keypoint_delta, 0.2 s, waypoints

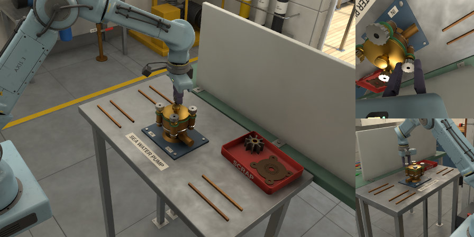R 22 599 914, 0 100 0, -31 0 95, 25. Base. Camera 717, 3 60 80, 100 -4 0

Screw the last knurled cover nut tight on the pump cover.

R511501498466500514535500485
